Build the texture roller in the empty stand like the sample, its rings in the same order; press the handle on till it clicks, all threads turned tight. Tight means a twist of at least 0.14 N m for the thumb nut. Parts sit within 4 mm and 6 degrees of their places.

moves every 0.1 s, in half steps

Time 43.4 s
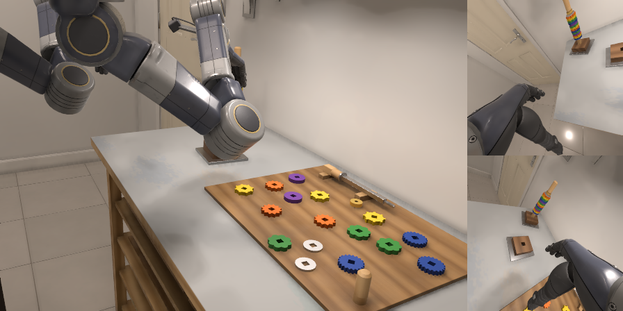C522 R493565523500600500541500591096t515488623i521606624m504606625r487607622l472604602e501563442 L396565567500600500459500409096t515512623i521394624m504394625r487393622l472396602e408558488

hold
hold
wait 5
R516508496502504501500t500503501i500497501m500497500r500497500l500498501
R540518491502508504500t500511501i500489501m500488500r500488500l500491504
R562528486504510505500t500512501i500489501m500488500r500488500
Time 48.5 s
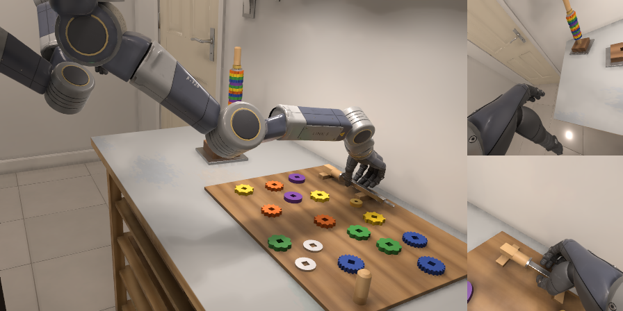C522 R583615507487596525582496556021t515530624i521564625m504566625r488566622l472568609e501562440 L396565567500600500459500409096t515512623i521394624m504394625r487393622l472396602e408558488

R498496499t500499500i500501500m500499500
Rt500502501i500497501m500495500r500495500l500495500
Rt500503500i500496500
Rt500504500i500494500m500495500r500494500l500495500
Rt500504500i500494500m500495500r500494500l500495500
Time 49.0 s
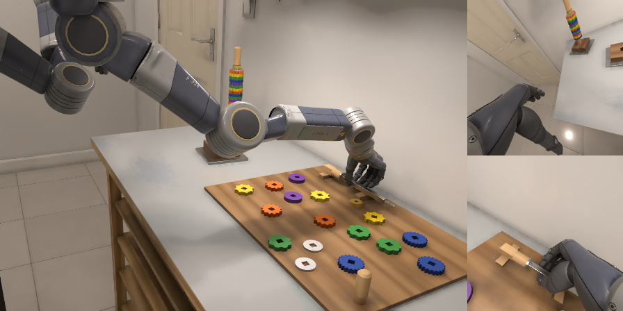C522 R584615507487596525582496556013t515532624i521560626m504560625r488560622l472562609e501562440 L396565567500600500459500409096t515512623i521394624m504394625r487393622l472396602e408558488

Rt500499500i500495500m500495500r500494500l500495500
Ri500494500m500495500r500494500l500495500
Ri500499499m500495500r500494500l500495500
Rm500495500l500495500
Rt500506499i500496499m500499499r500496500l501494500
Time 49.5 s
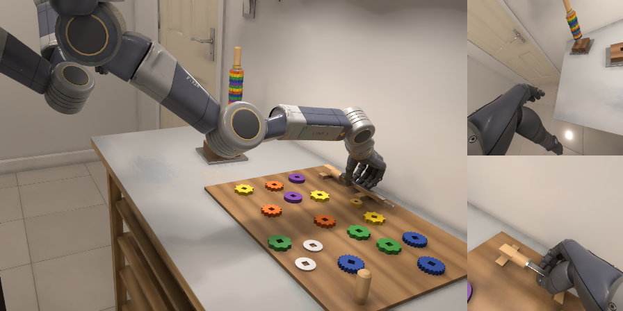C522 R584615507487596525583496556010t515529624i521556625m504553626r487551622l472554609e501562440 L396565567500600500459500409096t515512623i521394624m504394625r487393622l472396602e408558488

Rt501514496i499491498m500499498
Rt502522493i499487496m500497498r500497498
Rt502523492i499488495m500496498r501496498l500499500
R498486499i499487495m500496498
R498466499l500499500
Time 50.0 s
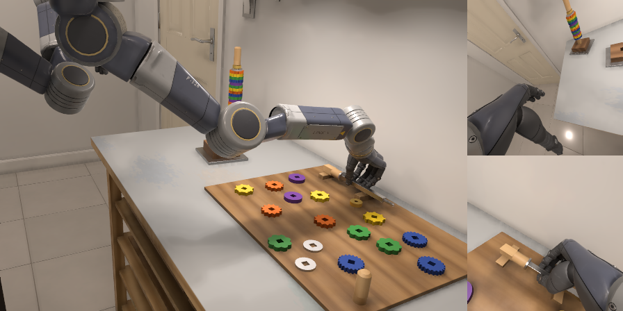C522 R584614507487596525582496556007t515532624i520555626m504553625r488550622l472551609e501562440 L396565567500600500459500409096t515512623i521394624m504394625r487393622l472396602e408558488

R495442501501498498500
R487420506499496497500i500485494
R476424513492490493500e509486485
R460452525487482487500e504494489
R449476530484476484500
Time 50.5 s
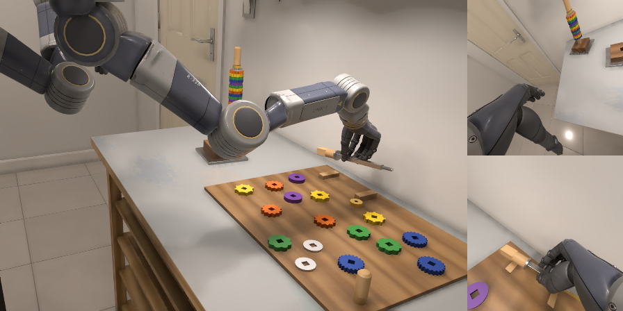C522 R578598511493598517576494565007t516532624i522555626m504553624r488550622l473550609e503561436 L396565567500600500459500409096t515512623i521394624m504394625r487393622l472396602e408558488

R447482534485474482500
R447482534485474482500
R445480533488474481500
R444480532489474479500
R444482532489476479500t500521493m501497499
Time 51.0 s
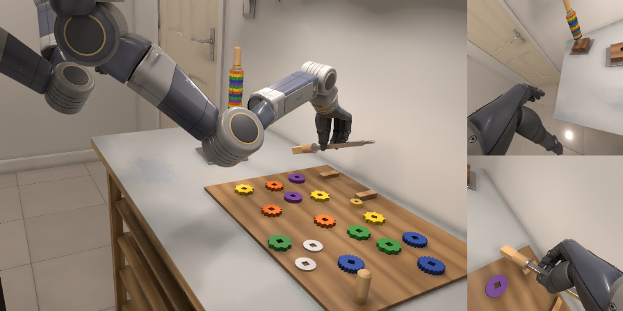C522 R564594520509599504556491582007t516532624i522555626m504553624r488550622l473550609e500564435 L396565567500600500459500409096t515512623i521394624m504394625r487393622l472396602e408558488

R445480533490476478500e498502499
R445482533490474478500
R445482530493476477500
R444482532494476478500
R445482530496476476500
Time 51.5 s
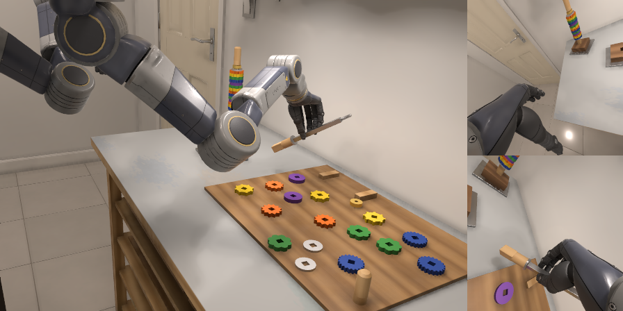C522 R550590529531595501533488594007t516532624i522554626m504553625r488550622l473550609e499566435 L396565567500600500459500409096t515512623i521394624m504394625r487393622l472396602e408558488

R445482530496474476500
R445482530497476477500e497504501
R445482530498476476500e498504499
R443484529501476475500e494506499
R443484529501476475500t499522492i497485493m500498499
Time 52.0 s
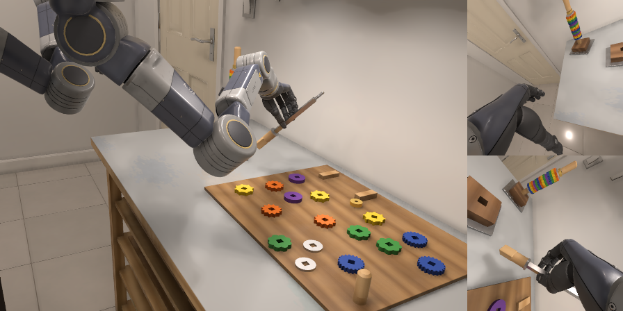C522 R537586537550586508509485599007t516532624i522554626m504553625r488550622l473550609e497568434 L396565567500600500459500409096t515512623i521394624m504394625r487393622l472396602e408558488

R444484527503476476500
R445482530505476475500
R445484530505476475500
R443484529505476475500
R439488531507476476500
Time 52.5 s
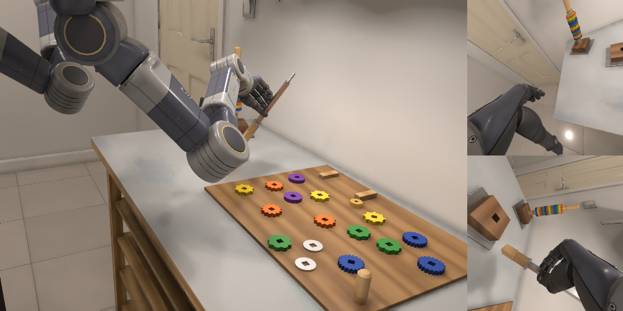C522 R523581546565571525482483597007t515532624i518554626m504553625r488550622l473550609e494571434 L396565567500600500459500409096t515512623i521394624m504394625r487393622l472396602e408558488

R431494538509476477500e486516508
R428500538510480480500e483518513
R432506536509484485500e481520516
R444508532507488488500e481518516
R455508524505490491500
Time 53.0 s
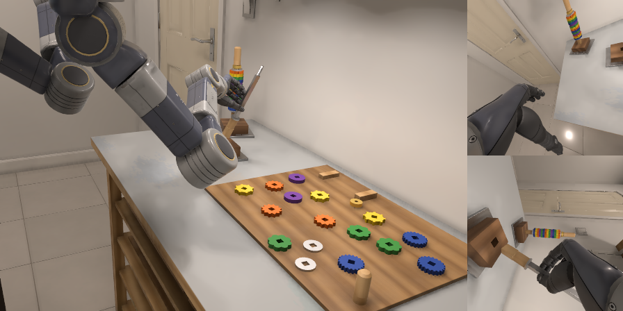C522 R505582558571556543461480590007t515532624i518554626m504553625r488550622l473550609e489576438 L396565567500600500459500409096t515512623i521394624m504394625r487393622l472396602e408558488

R469504516504494493500
R480502509502496497500
R488500504501498498500
hold
hold
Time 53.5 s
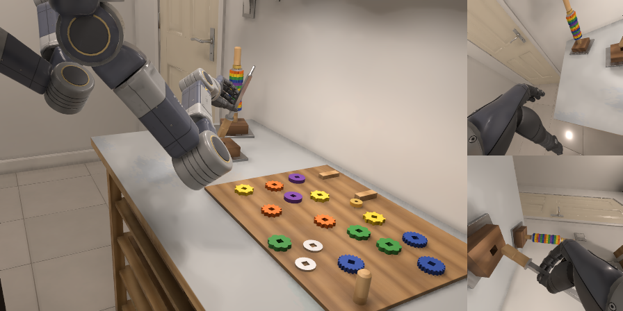C522 R501583560571554545459480589007t515532624i518554625m504553625r488550622l473550609e487578440 L396565567500600500459500409096t515512623i521394624m504394625r487393622l472396602e408558488

hold
hold
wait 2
Rt500521492i502484493m500499500
hold
hold
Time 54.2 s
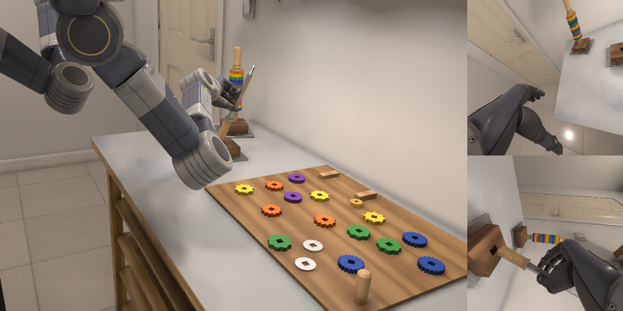C522 R501583560571554545459480589007t515531624i524553625m504553625r488551623l473550610e487578440 L396565567500600500459500409096t515512623i521394624m504394625r487393622l472396602e408558488

R498498499i497488495
R498502499497498501500
R499506502496496502500
R501508503496496502500
R501508503495496504500
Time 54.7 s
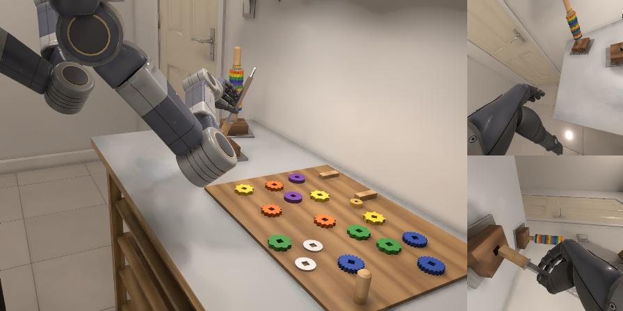C522 R502585561569556545457482588007t515532624i522554626m504554625r488551622l473550610e489576440 L396565567500600500459500409096t515512623i521394624m504394625r487393622l472396602e408558488

R500508500
R498506499499498502500
R498508496501498503500
R499508497
R498506499i498486494r501495497l501499499
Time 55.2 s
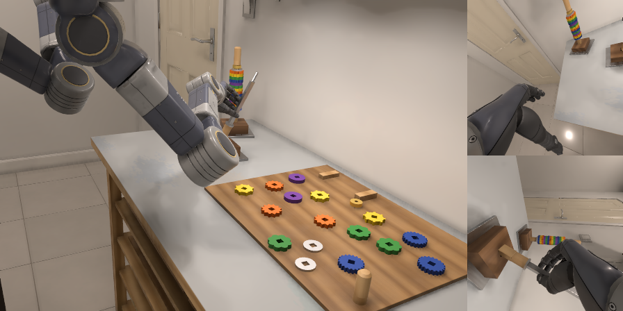C522 R502588561567558546456481588007t515532624i522554626m504554625r488551622l473550609e490576439 L396565567500600500459500409096t515512623i521394624m504394625r487393622l472396602e408558488

R501502498
R505502496
R509502493
R509502493r500497498l499500500
R505500496499500497500
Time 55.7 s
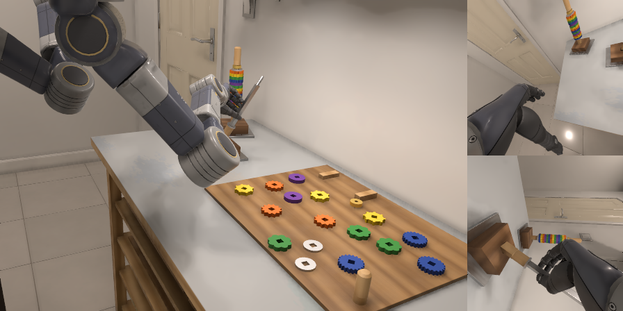C522 R504589560567558546456481588007t516532624i523554626m504553625r488550621l473549609e490575438 L396565567500600500459500409096t515512623i521394624m504394625r487393622l472396602e408558488

R499498497496500491500
R496498500496500488500
R490498501496500488500i497484494r500499500
R487498502494500487500
R486498503494500487500
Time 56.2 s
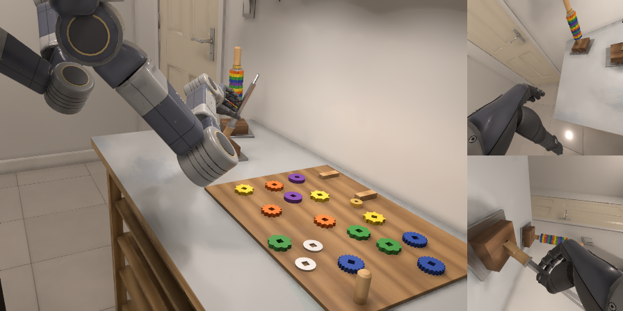C522 R503589560572553544454488588007t517532624i522555626m504553625r487549621l473549609e489576439 L396565567500600500459500409096t515512623i521394624m504394625r487393622l472396602e408558488

R486500503496500488500
R487500502496500488500t497521493i498482492
R485500502495500490500
R486502503495500490500
R487502502496500491500
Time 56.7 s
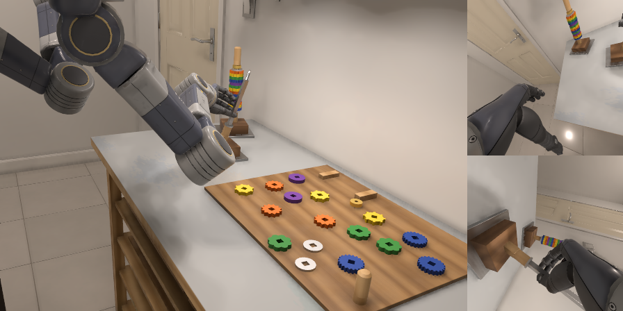C522 R500589562577547542454497589007t515532624i521555626m504553625r487549621l473549609e488577443 L396565567500600500459500409096t515512623i521394624m504394625r487393622l472396602e408558488

R487502502496500491500
R486504503495500490500
R486504503495500490500
R487504502495500490500
R487506502496500491500
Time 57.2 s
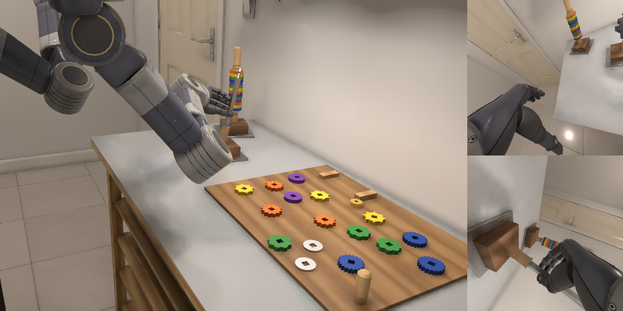C522 R497589563582541540454505589007t515532624i520555626m504553625r487549621l473549609e487577446 L396565567500600500459500409096t515512623i521394624m504394625r487393622l472396602e408558488

R487506502496500491500
R487506502495500492500
R487506502495500492500
R490506501496500491500
R489504503496500491500
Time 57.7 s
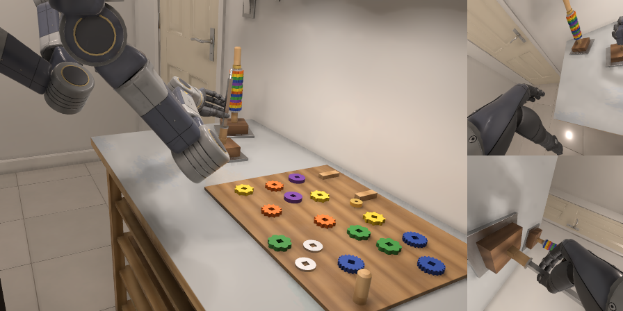C522 R494591564585535539455512588007t515532624i520555626m504553625r487550621l473549609e485578448 L396565567500600500459500409096t515512623i521394624m504394625r487393622l472396602e408558488

R487502502497500493500
R490500501499500495500
R491504499
R494508499
R496508500498500499500
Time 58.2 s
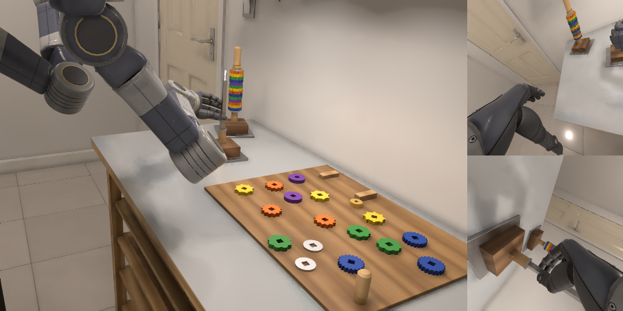C522 R493593564586533538455515588007t515532624i520555626m504554625r487550621l473549609e484579449 L396565567500600500459500409096t515512623i521394624m504394625r487393622l472396602e408558488

R498508499
R498508499
hold
Rt499521492r501499500
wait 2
Rt499515495i500487495m500499500
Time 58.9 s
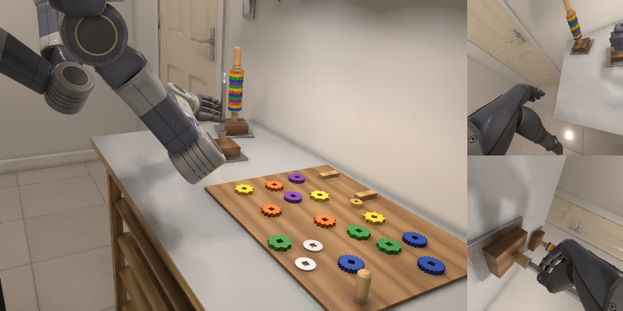C522 R493595564586533538455515588007t515532624i522555626m504554626r488551622l473549609e483579449 L396565567500600500459500409096t515512623i521394624m504394625r487393622l472396602e408558488

Rt500504499i500496499r500499500
Rt500499500i499501500m500501500r500501500l500501500
Rt499498500i499502500m500502500r500503500l500503500
Rt499497500i499503500m500504500r500504500l500504500
Rt499496500i500505500m500506500r500506500l499506500
Rt500490500i500515499m500514500r500516500l499517501
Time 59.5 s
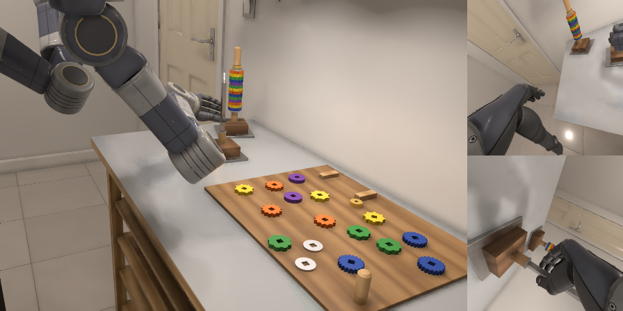C522 R493594564586533538455515588018t515527625i520560626m504560626r488557622l472556609e483579449 L396565567500600500459500409096t515512623i521394624m504394625r487393622l472396602e408558488

Rt500492500m500513500r500514500
Rt500496500i500509499r500509499l500511500
Ri500502500r500506499l501508500
Rt500501500
hold
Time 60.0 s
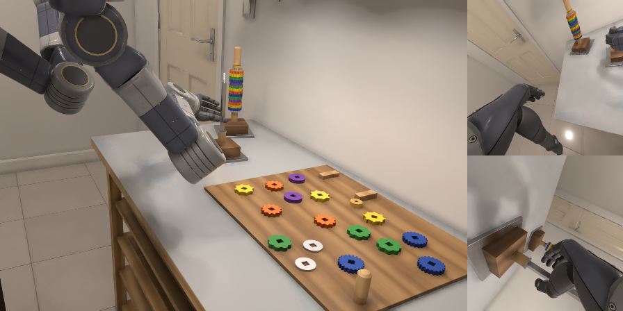C522 R493594564586533538455515588035t515522625i520572626m504571626r488572621l473573610e483579449 L396565567500600500459500409096t515512623i521394624m504394625r487393622l472396602e408558488

R495498497
R480494490
R464490483e493504496
R452488478i501500500e489508498
R448486478e487512499
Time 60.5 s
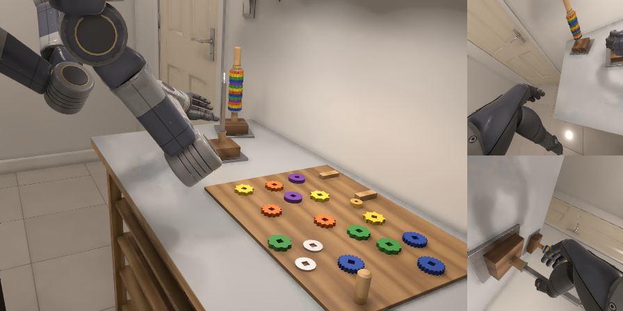C522 R484592561586533538455515588034t515522625i521571626m504571626r488572621l473574610e482581448 L396565567500600500459500409096t515512623i521394624m504394625r487393622l472396602e408558488

R455488482
R466490487
R477492491
R485496493
hold
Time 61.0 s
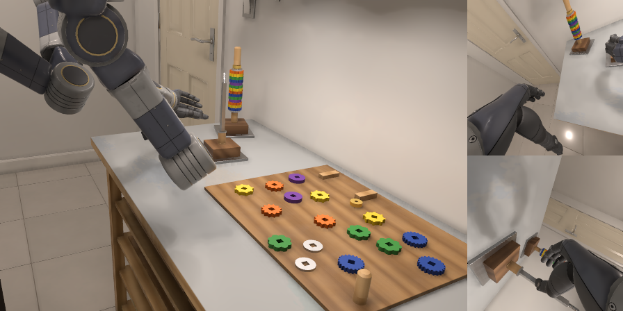C522 R478591558586533538455515588034t515522625i521571626m504571626r488572621l473574610e479583448 L396565567500600500459500409096t515512623i521394624m504394625r487393622l472396602e408558488

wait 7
R499500497
hold
hold
hold
Rt500499500i499502500m500499499
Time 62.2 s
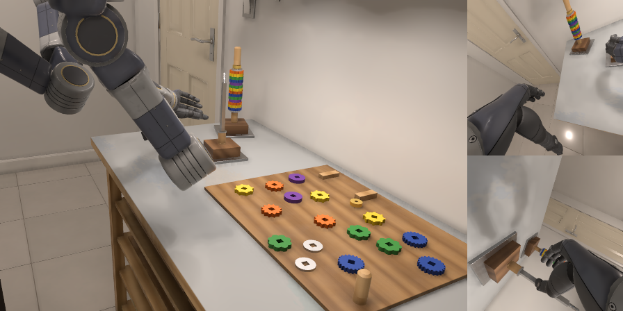C522 R478591558586533538455515588034t515522625i521571626m504571626r488572621l473574610e479583448 L396565567500600500459500409096t515512623i521394624m504394625r487393622l472396602e408558488

Rt500491501i498511501m500489492r500493498l500498499
Rt500479501i496523501m501476475r501476484l503483494
Rt500471499i495526499m502475463r502468462l506468478
Rt500475497i496522496m502488464r502478454l506470461
Rm501498478r501493465l502485460
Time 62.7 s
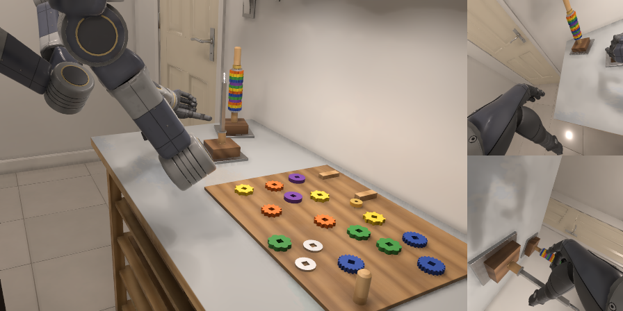C522 R478591558586533538455515588068t515491624i516603625m506544582r490539576l479538577e479583448 L396565567500600500459500409096t515512623i521394624m504394625r487393622l472396602e408558488

Rm500500489l500498475
Ri500501500m500499494r500501496
Rm500499497r500500498
Rr500501499l501500499
Rt501503501l501500499
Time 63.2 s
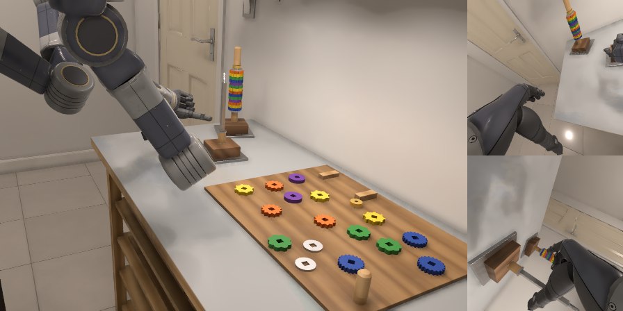C522 R478591558586533538455515588072t515487623i515606624m506544575r490540566l478539561e479583448 L396565567500600500459500409096t515512623i521394624m504394625r487393622l472396602e408558488

R504498493501504503500t501514502i500491502
R514500485500508507500t501516500i500489502
R527500474499514513500t500513497i500488501
R540502464499522518500t500509492i500489494
R549502457501526522500t500511485i500490490
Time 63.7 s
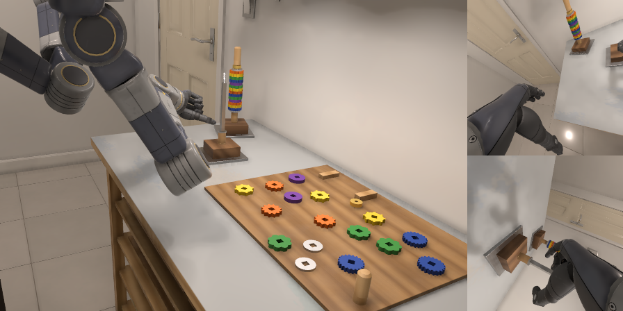C522 R485592551586544526466511593042t516508619i515587622m506544575r490540566l479539560e477584445 L396565567500600500459500409096t515512623i521394624m504394625r487393622l472396602e408558488

R551502454502526524500i500490485
R552502452502526524500t499503500i500495497m500500499r500500499l500500499e493506477
R550502451503528523500t500501498i500499496r500500499e493504477
R551504449503528523500t499501497i500499495r500499500
R552506447503526523500t500501495r500500501
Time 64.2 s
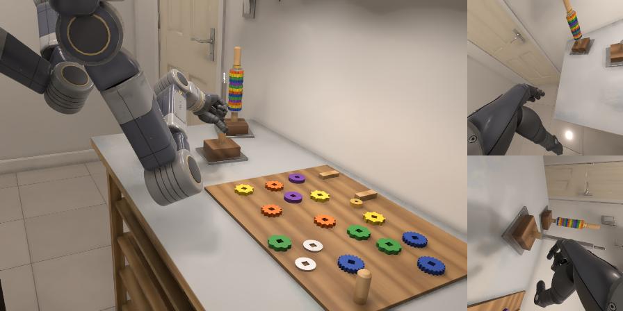C522 R500594537578563506489503599031t515515609i516579610m506544574r490540566l479539559e473587437 L396565567500600500459500409096t515512623i521394624m504394625r487393622l472396602e408557488

R552504445504526524500m500500501
R551504442504528524500
R550506439506528522500
R548508435506528522500
R548510431506528522500e483506478
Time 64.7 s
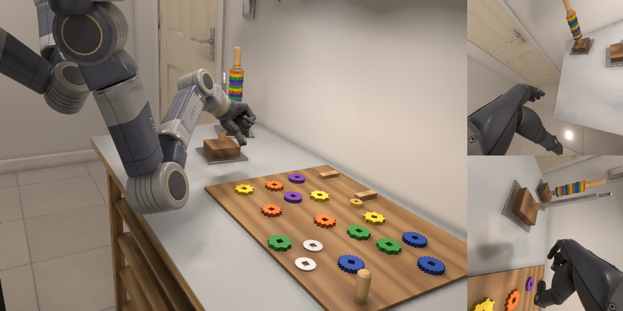C522 R513596521563577493513498599031t515515608i516579608m506544575r490540566l479539559e467590431 L396565567500600500459500409096t515512623i521394624m504394625r487393622l472396602e408558488

R545510429506528522500
R544510426507528520500
R542512422507528520500
R539514419506528522500
R538514418507528520500
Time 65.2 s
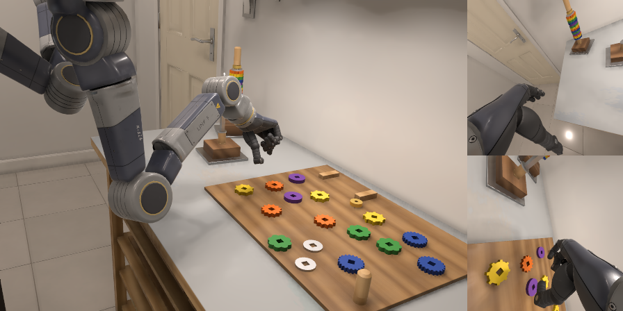C522 R525601497540590484542498591031t515515608i516579608m506544575r490540566l479539559e459592426 L396565567500600500459500409096t515512623i521394624m504394625r487393622l472396602e408558488

R534514416507528520500
R531514414508528521500
R529514413509528520500
R527516411509528520500e482504503
R523516411511528521500e483504513
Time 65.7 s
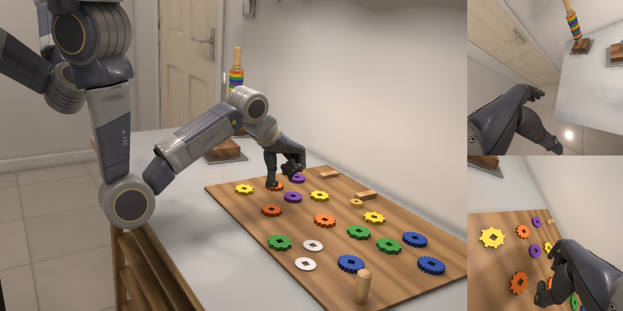C522 R533606476519597484563501578031t515515608i516579608m506544575r490540566l479539559e453593425 L396565567500600500459500409096t515512623i521394624m504394625r487393622l472396602e408558488

R522514413514526520500e487504513
R517514413515526518500e493502508
R515514413516526516500e496502507
R513512417519526516500e501502510
R510512422520524514500e506500506
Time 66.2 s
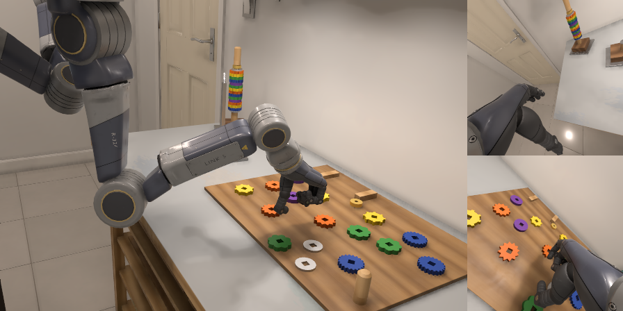C522 R537610450497600500582502558031t515515608i516579608m506544575r490540566l479539559e451594428 L396565567500600500459500409096t515512623i521394624m504394625r487393622l472396602e408558488

R509510424520524514500e508500502
R506510424522524513500e511498502
R504510428523524512500e511498502
R504510428524524510500e514498499
R502508434523522509500e515498498
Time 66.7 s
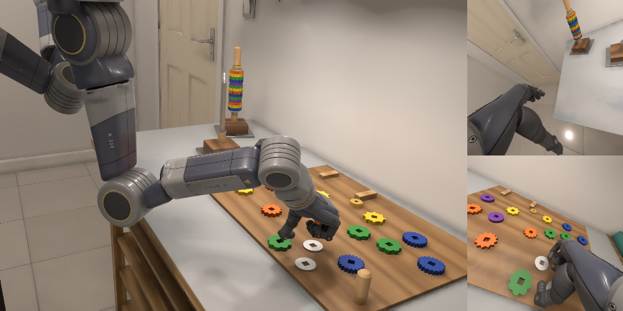C522 R539614431489596525593501538031t515515608i516579608m506544575r490540566l479539559e454593428 L396565567500600500459500409096t515512623i521394624m504394625r487393622l472396602e408558488

R502508443519518507500e516496500
R501506456517514503500e513496501
R499504467512510503500
R498502476508508502500
R498500485506506501500
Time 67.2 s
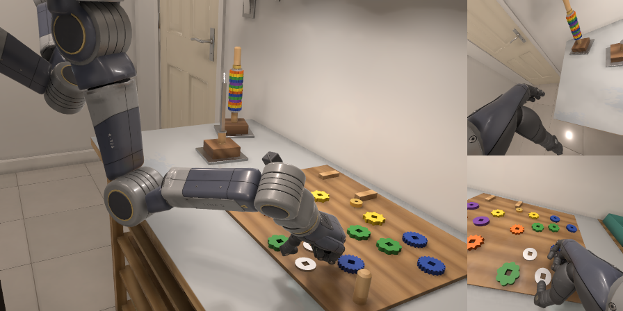C522 R539615422489592538596501528031t515515608i516579608m506544575r490540566l479539559e457592428 L396565567500600500459500409096t515512623i521394624m504394625r487393622l472396602e408558488

R499500490
hold
hold
hold
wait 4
R496512500
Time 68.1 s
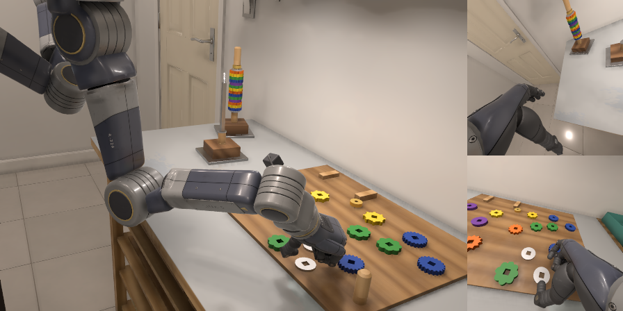C522 R539616421489591539596500527031t515515608i516579608m506544575r490540566l479539559e458592427 L396565567500600500459500409096t515512623i521394624m504394625r487393622l472396602e408558488

R493526500501502498500
R493528500
R496526500i500499500
R498518499t500503500i500497500m500500499r500500499
R498510499t501500500i500499500
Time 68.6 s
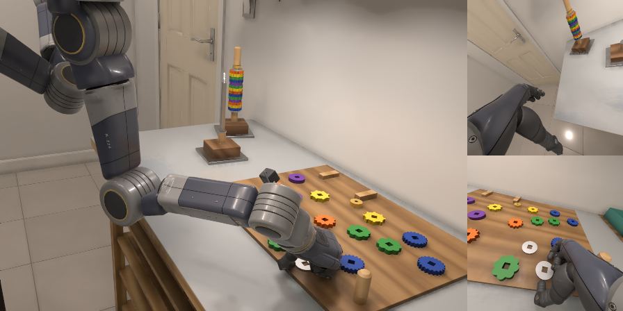C522 R539623421490591539597500526029t516516608i516577608m506544574r490540566l479539559e455593429 L396565567500600500459500409096t515512623i521394624m504394625r487393622l472396602e408558488

R498504499t500502500i500498500
R497502501t500504500i500496499m500500497r500500497l500500498
Rt500505500i501495499l501500497
Rt500507498i501494498m500500497r500500497
Rt501507498i501495498m500500497r500500497l501501498
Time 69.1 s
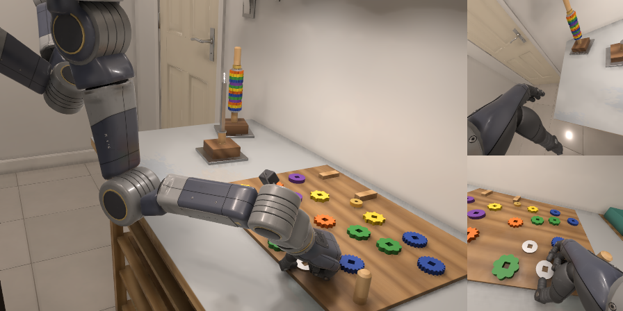C522 R539623421490591539597500526022t516521607i517572607m506544571r490540563l479539556e455593429 L396565567500600500459500409096t515512623i521394624m504394625r487393622l472396602e408558488

Rm500500497r500500497l500500498
R498498499t500502499i500499500m500500497r500500497l500500498
R498486499t500501500m500500497l500500498
R497466501i500500501r500501499l500501499
R495444509t500502500i500498500r500502500
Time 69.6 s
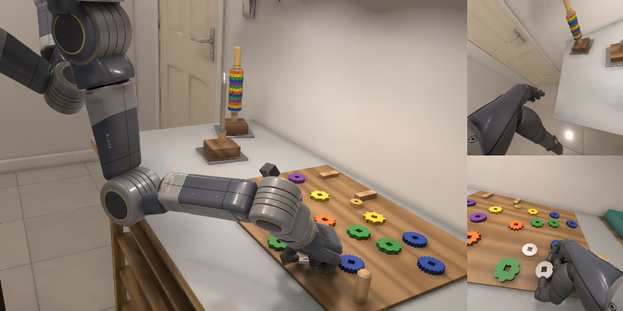C522 R539618421490591539597500526020t517523606i517571607m506544566r490540559l479540553e455593429 L396565567500600500459500409096t515512623i521394624m504394625r487393622l472396602e408558488

R490424524m500500501
R484420546t500503500i500497500
R478434568i500498501m500500508r500499507l500499506
R482466550t501503500i501496501
Rt501503500i501495500
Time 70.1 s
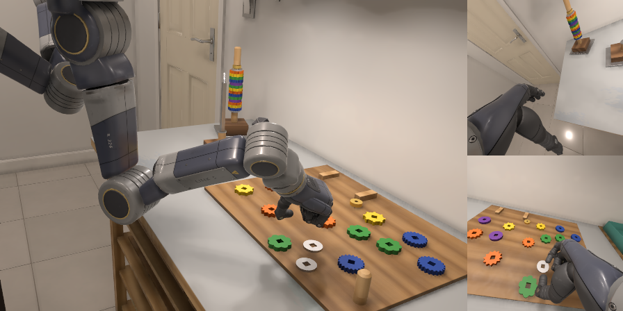C522 R535603433490592539597500526013t517527606i518566608m506543573r490540566l478539559e454593431 L396565567500600500459500409096t515512623i521394624m504394625r487393622l472396602e408558488

R498498499t501503500i501495500
Rt500503500i500495500
Rt500503500i500495500
Rt500503500i500495500
Rt500503500i501495500
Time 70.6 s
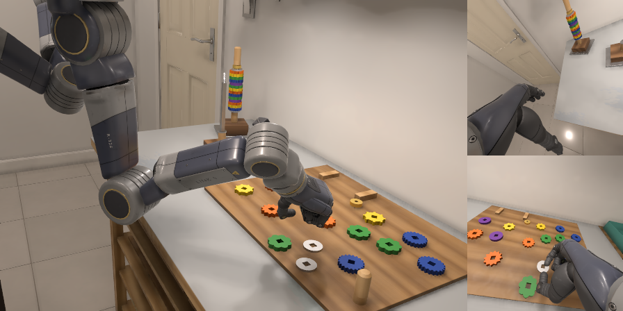C522 R535603433490591539597500526005t517532606i518559608m506544574r490540566l478539559e454593431 L396565567500600500459500409096t515512623i521394624m504394625r487393622l472396602e408558488

Rt500503500i501495500
Rt500503500i501495500
Rt500503500i500495500
Rt500503500
R498496499t500499500i499507500
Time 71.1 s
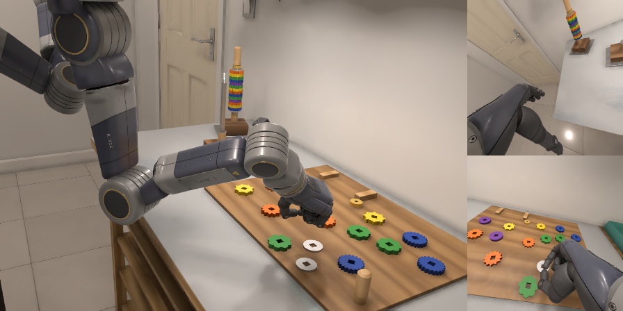C522 R535603433490591539597500526000t517536606i519552608m506544574r490540566l478539559e454593431 L396565567500600500459500409096t515512623i521394624m504394625r487393622l472396602e408558488

R509488493498506499500t500489500i498517499
R524476484498514499500t499482501i497523500
R540462475498524499500t498484502i498519500
R551452470496530500500t498489501
R551452470496528500500
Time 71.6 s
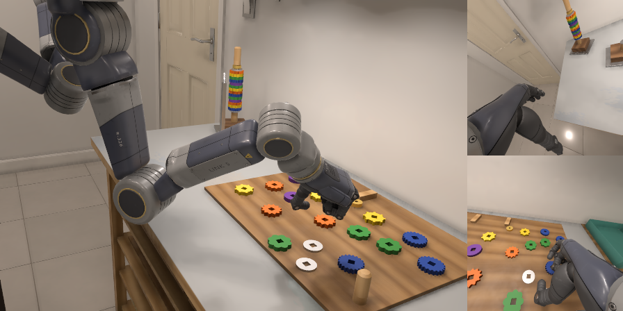C522 R544596428496592538600500509029t516517608i516578608m506544574r490540566l478539559e461591429 L396565567500600500459500409096t515512623i521394624m504394625r487393622l472396602e408558488

R546456474496526500500
R536464479497522501500
R526474483498516499500
R516482489498510499500
R509488493498506499500
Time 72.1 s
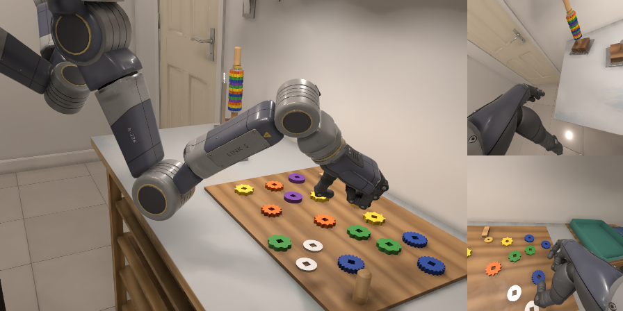C522 R554587423503593536600500491032t515515608i516579608m506544574r490540566l478539559e470588427 L396565567500600500459500409096t515512623i521394624m504394625r487393622l472396602e408558488

R502494497
R499496497500502500500
R498498499
hold
hold
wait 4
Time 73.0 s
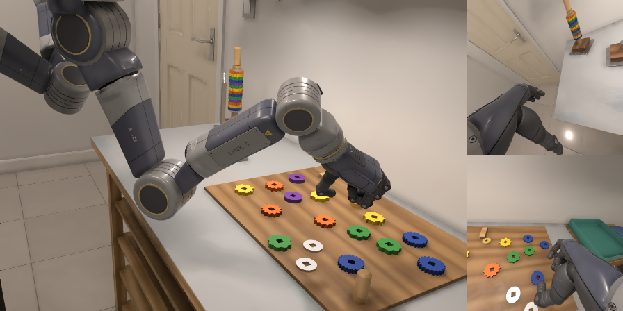C522 R555587423503593536599500489032t515515608i516579608m506544574r490540566l478539559e471587427 L396565567500600500459500409096t515512623i521394624m504394625r487393622l472396602e408558488

R489514498501502498500
R479530497503504499500
R468548495503508499500
R463562492503510499500
R460568492503510499500
